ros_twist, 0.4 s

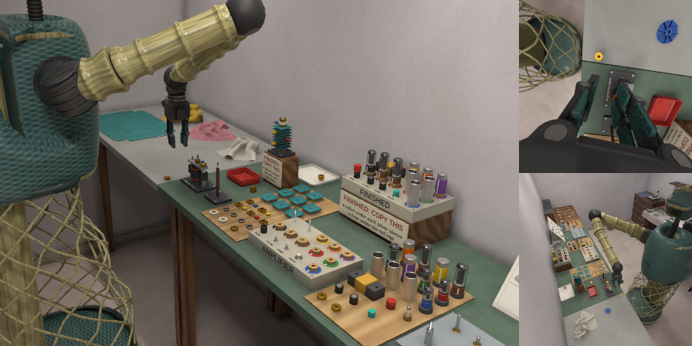R 481 -18 166, -1 1 -100, 99 -15 -1, 32. Base. Camera -321 -1737 819, 52 77 -38, 83 -55 2

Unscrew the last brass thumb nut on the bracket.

twist: {linear: {x: 0.102, y: -0.184, z: -0.018}, angular: {x: 0.00, y: 0.00, z: -0.51}}
gripper: {position: 0.032}
cmd_vel: {linear: {x: 0.000, y: 0.000}, angular: {z: 0.000}}
